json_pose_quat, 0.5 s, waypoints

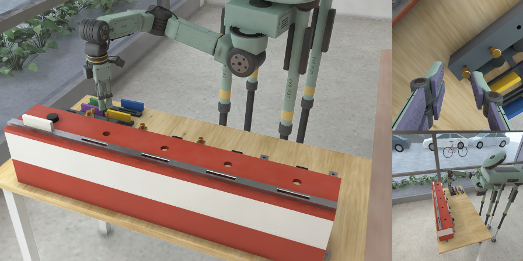R 631 -311 933, 0 1 -100, -44 -90 -1, 34. Base. Camera 1514 627 1679, -69 -45 -56, -55 83 2
{"arm": {"position": [0.631, -0.311, 0.933], "rotation": [0.004, -0.974, 0.227, 0.003], "gripper": 0.034}, "base": [0.000, 0.000, 0.000]}

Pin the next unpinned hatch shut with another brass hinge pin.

{"arm": {"position": [0.625, -0.372, 0.918], "rotation": [0.000, -0.961, 0.277, -0.002]}}
